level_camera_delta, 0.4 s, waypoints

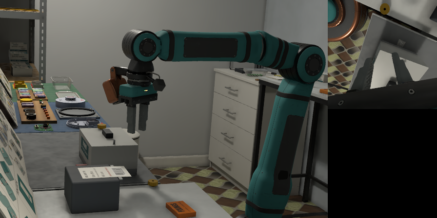R -54 327 1327, 0 100 1, -59 1 -80, 36. Base. Camera 465, 1 20 98, 100 -6 0

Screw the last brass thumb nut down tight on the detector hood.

R546531437499407500500 B500500500
